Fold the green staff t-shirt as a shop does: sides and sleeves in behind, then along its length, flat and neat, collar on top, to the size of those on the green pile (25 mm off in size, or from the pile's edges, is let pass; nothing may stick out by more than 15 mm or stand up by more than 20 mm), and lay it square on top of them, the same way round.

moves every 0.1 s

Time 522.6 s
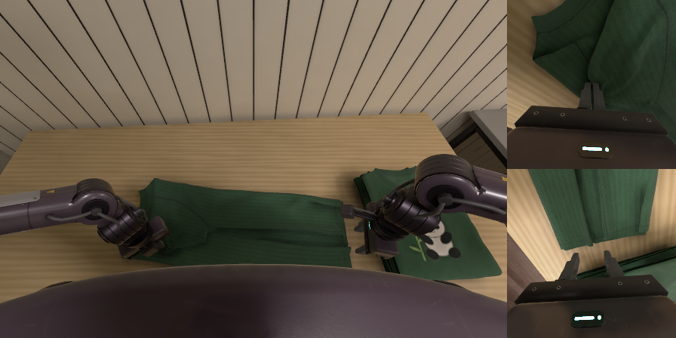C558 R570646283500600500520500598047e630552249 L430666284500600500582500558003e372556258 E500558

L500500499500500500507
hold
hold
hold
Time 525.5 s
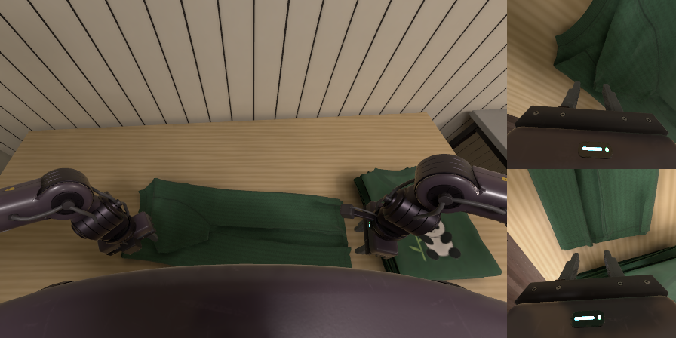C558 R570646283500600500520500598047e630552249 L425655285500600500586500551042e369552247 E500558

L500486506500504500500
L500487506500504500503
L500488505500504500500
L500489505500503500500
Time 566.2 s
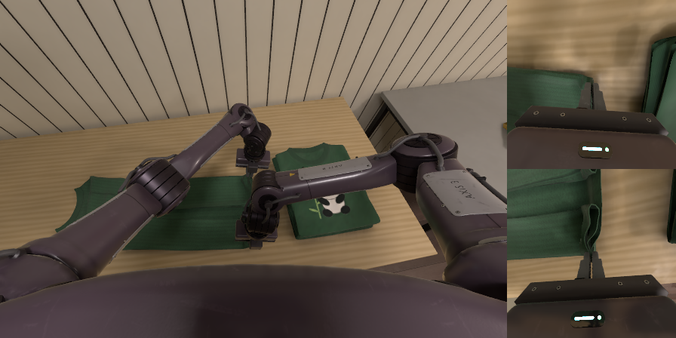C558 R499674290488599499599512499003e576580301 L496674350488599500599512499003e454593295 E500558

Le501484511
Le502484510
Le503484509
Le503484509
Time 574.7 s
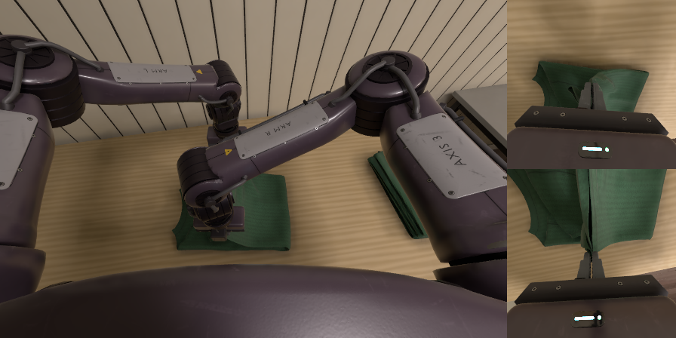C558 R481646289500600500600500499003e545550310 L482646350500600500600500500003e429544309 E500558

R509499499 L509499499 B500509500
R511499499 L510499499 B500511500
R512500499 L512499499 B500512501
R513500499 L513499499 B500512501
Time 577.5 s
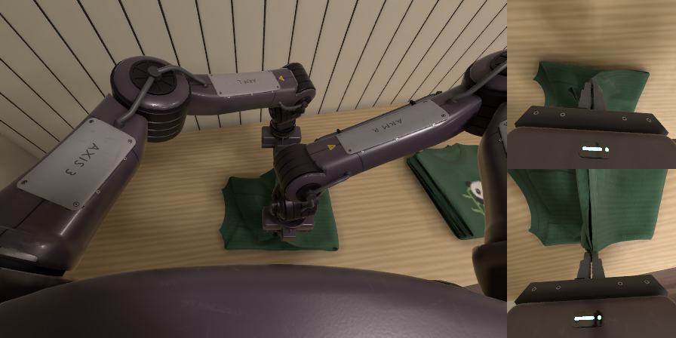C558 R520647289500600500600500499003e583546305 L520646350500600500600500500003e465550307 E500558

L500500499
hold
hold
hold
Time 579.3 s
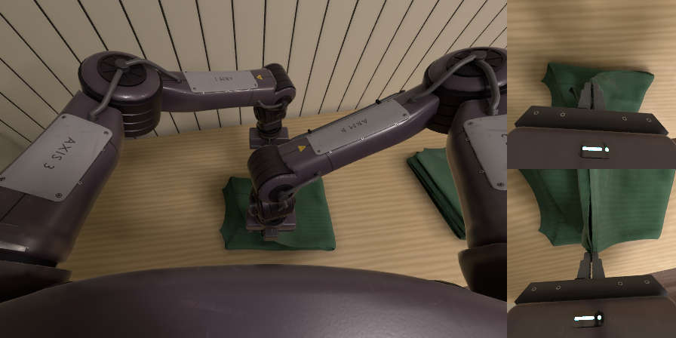C558 R510648289503600500600497500003e572548309 L511648351503600500600497500003e454550310 E500558

R487501500 L487501499
R487501499 L487501499500500499500
R487501499 L488501499
R489500499500500499500e484498502 L490500499
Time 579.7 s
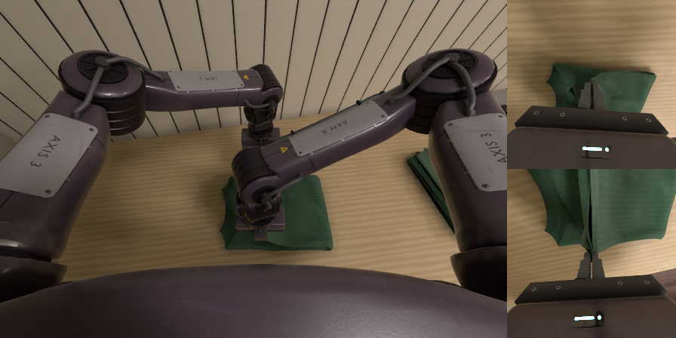C558 R504648290504600500600496499003e565549310 L506648351504600500600496499003e448550310 E500558

R490500499e483493501 L491500499501500499500
R491500499e485492500 L492500499
R493500499500500499500e488494500 L493500498500500499500
R496500499e492497500 L495499499
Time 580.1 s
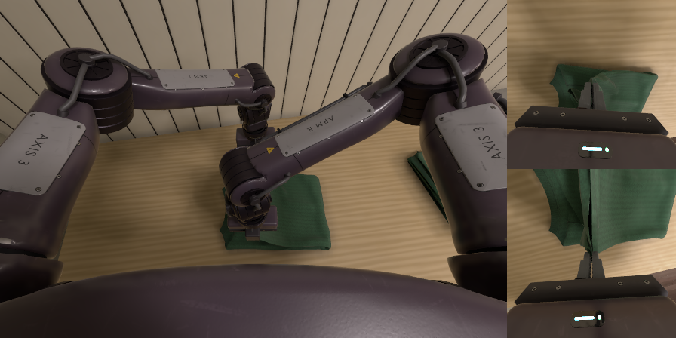C558 R501648290505600500600495499003e559545310 L503648351505600500600495499003e444549310 E500558

R498500499 L497499499
hold
R500500499
hold
hold
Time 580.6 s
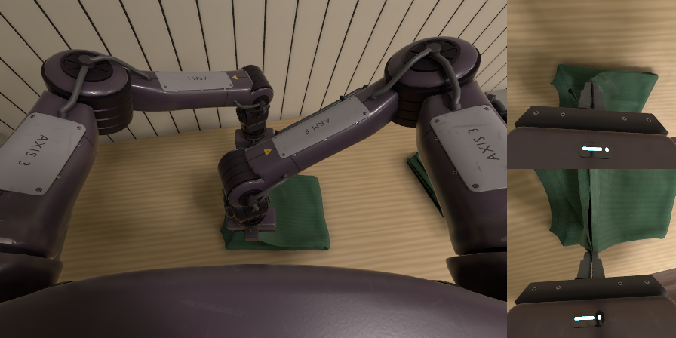C558 R500649290505600500600495499003e558546310 L503649351505600500600495499003e443550310 E500558

hold
hold
R499499499 L499499499
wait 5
R500500499 L499500498
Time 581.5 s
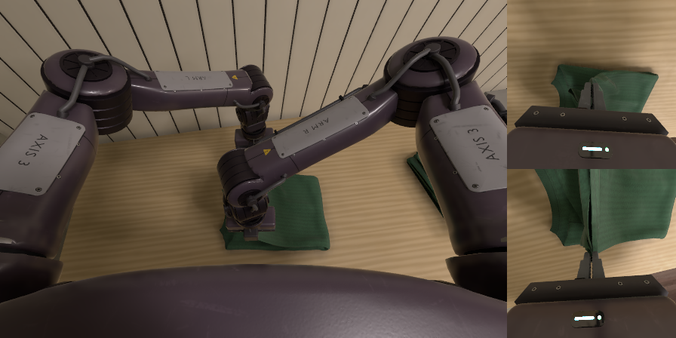C558 R500649290505600500600495499003e558546310 L502649351505600500600495499003e443550310 E500558

L499500497500498500500
R499501499 L499500496500496500500
R498502499 L499501495500495500500
R498502498 L498502495500494500500
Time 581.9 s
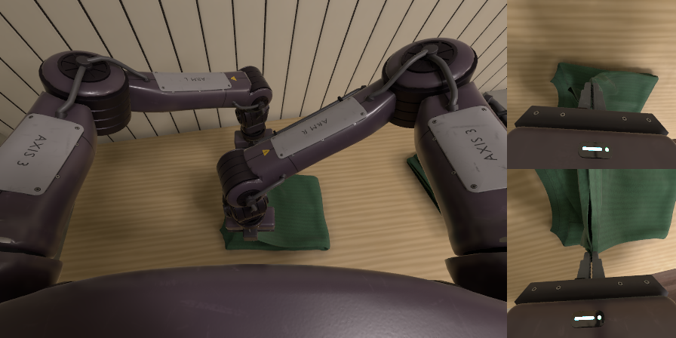C558 R500650290505600500600495499003e557547310 L502649350505600500600495504003e442550310 E500558

R499502498 L498502494499492500500
R498503499501501500500 L498502493499491500500
R498503500 L498502493500491500500
R498503499 L498503492500490500500
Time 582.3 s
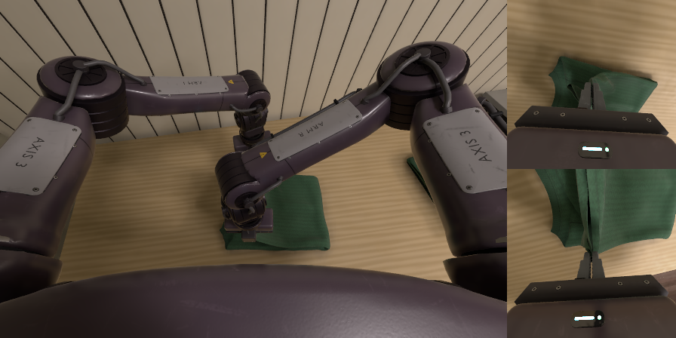C558 R499651290505600500600495498003e556548310 L501651347505600500598495517003e440552310 E500558

R498504499 L497503491499489500500
R498504499 L497503492499489500500
R498504499 L498503492500490500500
R498504498 L498503492500490500500
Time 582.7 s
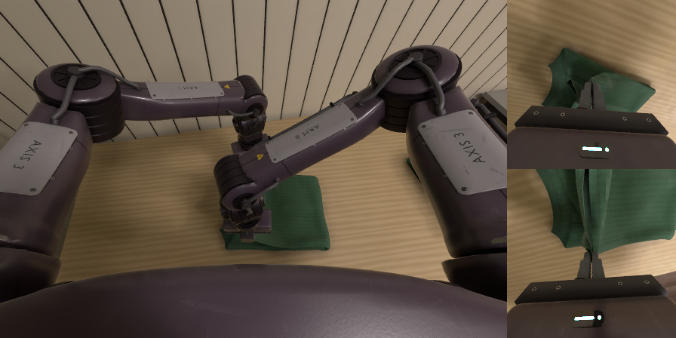C558 R498653290505600500600495499003e555549310 L500652344505600500594495533003e438554310 E500558

R498503499 L497502492499490500500
R498502499 L498502493499491500500
R498502499 L499502494500492500500
R498502499 L499502495500493500500
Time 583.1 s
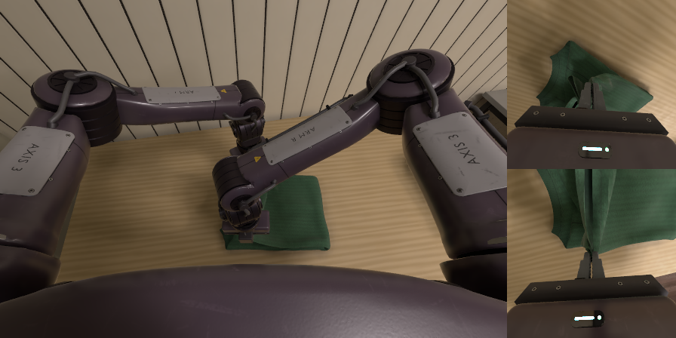C558 R497654290505600500600495498003e554550310 L499654342505600500589496546003e435556310 E500558

R499502499 L498501495500494500500
L499501496500496500500
R500500499 L500500497500497500500
R500500499
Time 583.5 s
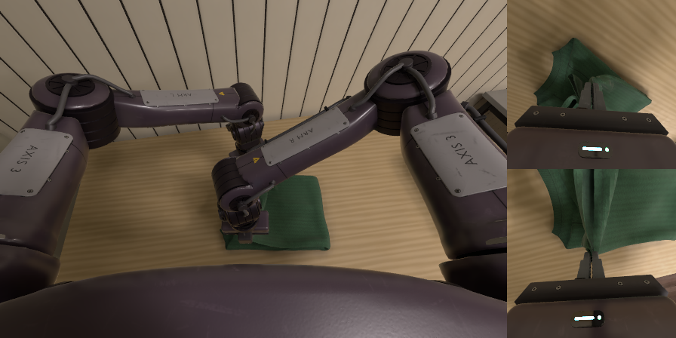C558 R497655290505600500600495499003e554550310 L499654341505600500586496552003e434557309 E500558

hold
hold
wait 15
R500500499 L499501499
R499501499 L499502499
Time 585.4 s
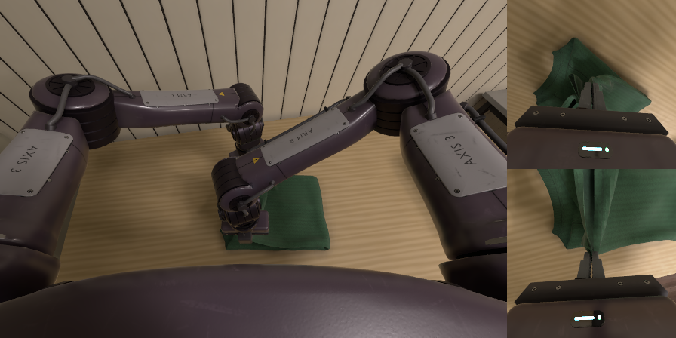C558 R497655290505600500600495499003e553551310 L498655341505600500585496552003e434557309 E500558

R498503499 L498504499
R498505499 L498506499
R497507499 L497508499500501500500
R497507499 L496509499
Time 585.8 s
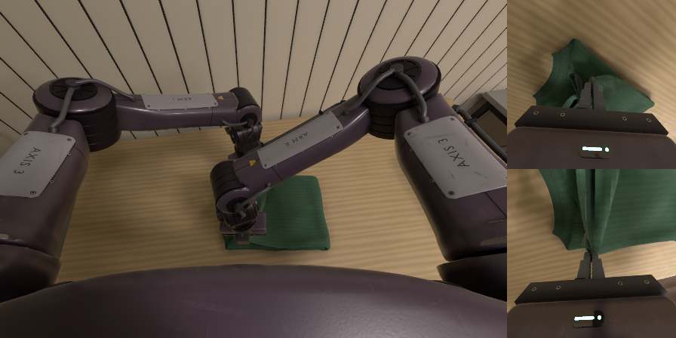C558 R495658290505600500600495499003e552552310 L497658341505600500586496551003e434559309 E500558

R496507499 L496510499
R496508498 L496511499500501500500
R496509498 L496511499
R495509499 L496510499501501500500
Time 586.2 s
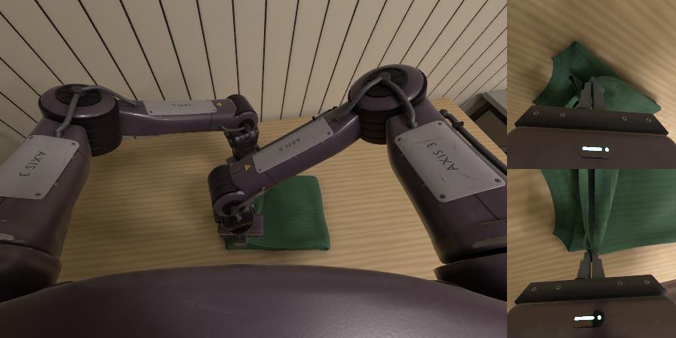C558 R493662290505600500600495499003e550555310 L496663341505600500587496550003e434561309 E500558

R495508499 L496510499501501500500
R496507499 L496509499500501500500
R497507499 L497507500500501500500
R497506500 L498505500500502500500
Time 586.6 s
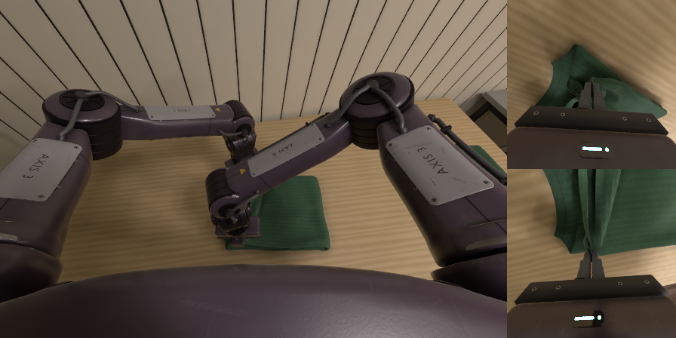C558 R492666290505600500600495499003e547558309 L494667341505600500588496548003e433563308 E500558

R497505499 L498504501500503500500
R497504498 L498503502500503499500
R498504499 L498503502501505499500
R498504499 L497503503501507500500
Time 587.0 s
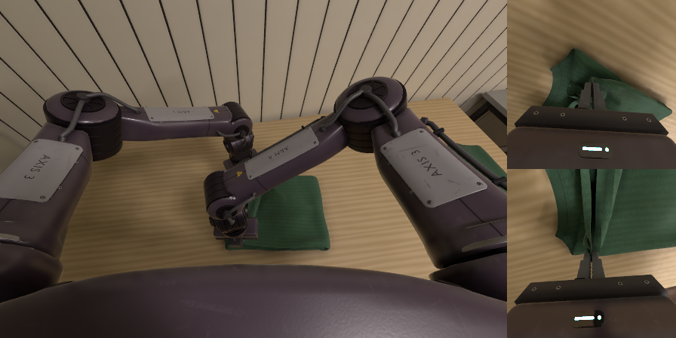C558 R490668290505600500600495499003e546559309 L493669342506600500591495542003e433564308 E500558

R498504499500500499500 L498502505500508500500
R498504499 L498502506500509500500
R497503499 L498502507501510500500
R497503499 L498502507501510500500e507496501
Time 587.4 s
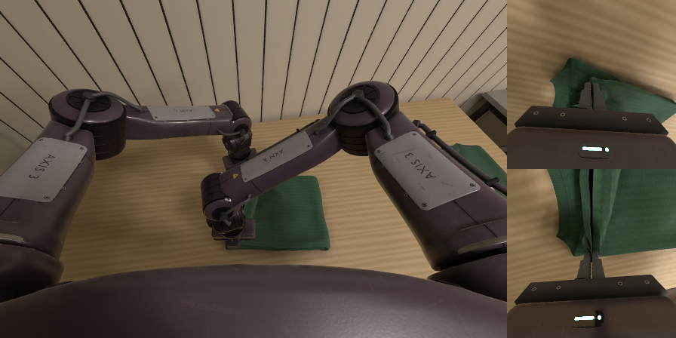C558 R489669290506600500600494499003e544561308 L492670346506600500596494529003e435563308 E500558

R498503499 L498501506501510499500
R498503498 L498501507501511499500
R498503498500500499500 L498501506501510500500
R499503499 L499501505501509500500
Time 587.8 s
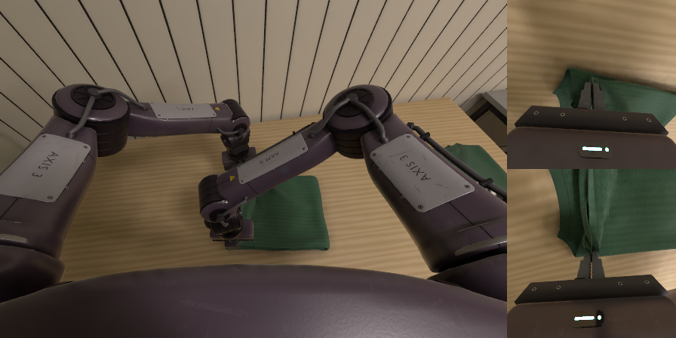C558 R488671289507600500600493499003e542562308 L491671349507600500599493513003e437562309 E500558

R499502499 L499500504501508500500
R499501499 L499500504501506500500
L499500503500504500500
R500500499 L499500501500503500500
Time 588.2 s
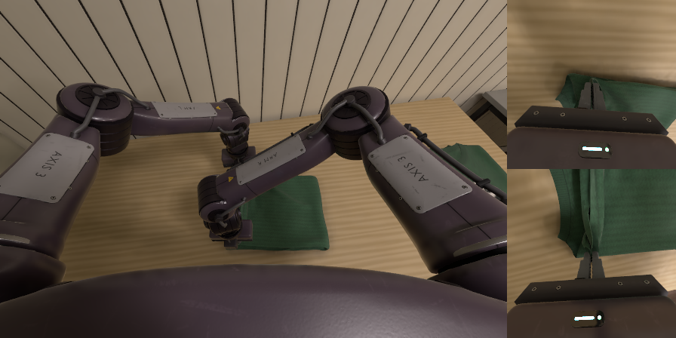C558 R487672290507600500600493499003e541562308 L490671351507600499600493505003e438561309 E500558

hold
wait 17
R500500499 L500499499
R499501499 L499500499
R497502499500500499500 L497501499500501499500
